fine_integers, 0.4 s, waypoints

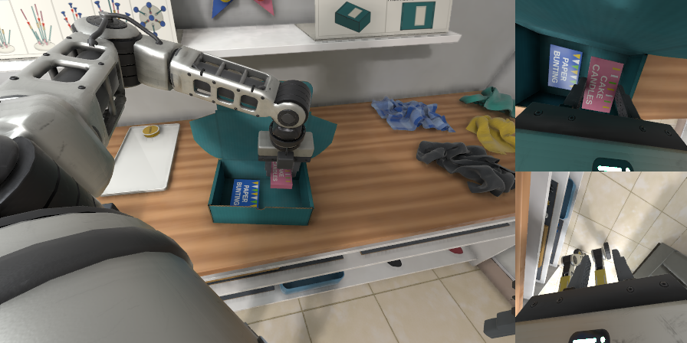R 349 -190 139, 0 0 -100, -1 -100 0, 40. L 425 247 114, 16 12 -98, 61 -79 0, 51. Base. Head 40 46. Camera 102 52 501, 53 45 -72, 64 -77 0
34860,-18982,13940,31400,-97,-42,3974,42535,24685,11425,-29003,-9872,-2997,5101,0,0,0,6981,8041

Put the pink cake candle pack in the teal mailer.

34840,-18940,13976,31406,-99,-37,3974,42422,24612,8472,-28972,-9925,-3062,4956,-11,-1,1,6979,8040
